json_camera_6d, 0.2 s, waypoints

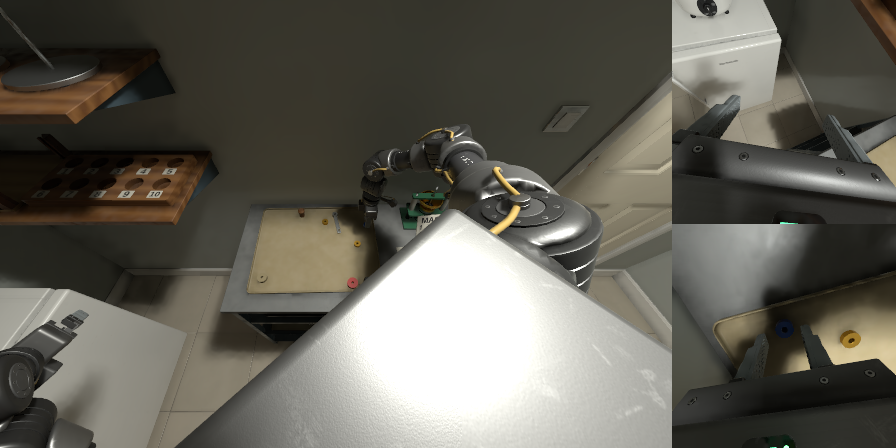R 133 -17 953, 0 59 81, -1 81 -59, 45. L -547 225 420, -61 10 79, 54 -68 50, 110. Base. Head -41 54. Camera 809, 0 -59 -81
{"right": {"position": [0.133, -0.017, 0.953], "rotation": [1.000, 0.013, -0.005, -0.014, 0.806, -0.592], "gripper": 0.045}, "left": {"position": [-0.547, 0.225, 0.420], "rotation": [-0.585, -0.727, -0.359, 0.536, -0.679, 0.502], "gripper": 0.110}, "base": [0.000, 0.000, 0.000], "head": [-0.708, 0.939]}

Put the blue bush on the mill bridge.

{"right": {"position": [0.133, -0.011, 0.960], "rotation": [1.000, 0.013, -0.005, -0.014, 0.806, -0.592], "gripper": 0.045}, "left": {"position": [-0.547, 0.225, 0.420], "rotation": [-0.585, -0.727, -0.359, 0.536, -0.679, 0.502], "gripper": 0.110}, "base": [0.000, 0.000, 0.000], "head": [-0.707, 0.938]}
